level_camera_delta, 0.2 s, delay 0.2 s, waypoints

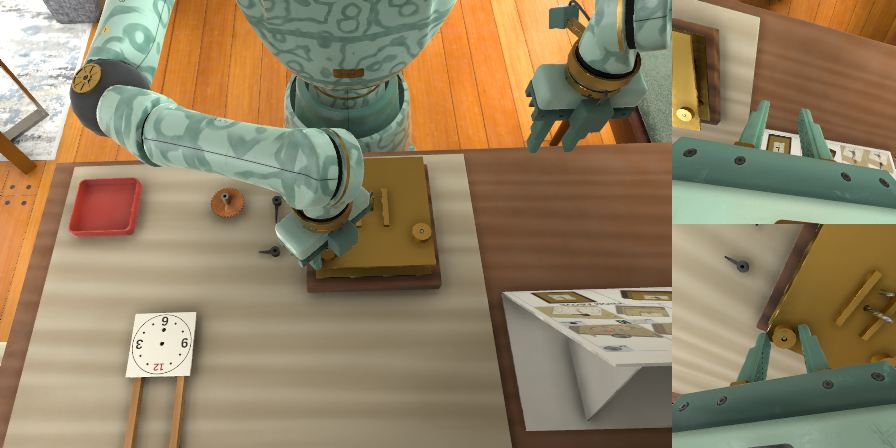R -28 610 257, 0 100 0, 74 0 68, 35. L 273 531 377, 0 100 0, 100 0 2, 36. Base. Camera 706, -2 90 44, 100 3 0

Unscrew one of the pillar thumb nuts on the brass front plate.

R501500501500475500465 L501501501 B500500500
